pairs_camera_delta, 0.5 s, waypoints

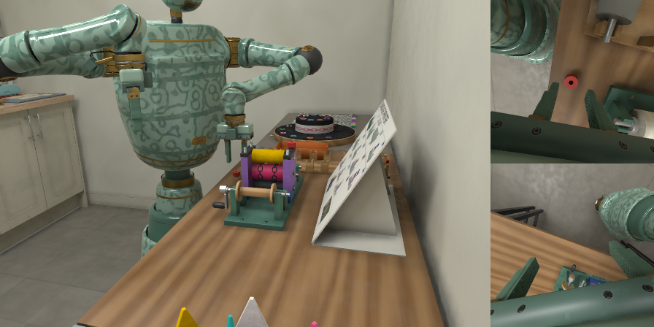R -255 -98 879, 3 95 30, -31 -28 91, 110. L -29 -14 1254, 3 95 30, 96 6 -28, 42. Base. Camera 424, -3 -95 -30

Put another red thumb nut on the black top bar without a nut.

R: position x=+0 y=+0 z=+0 | L: position x=+0 y=+40 z=+12 rotation rx=-0.6 ry=-0.1 rz=+0.2 | base forward=+0 left=+0 turn_left=+0.0
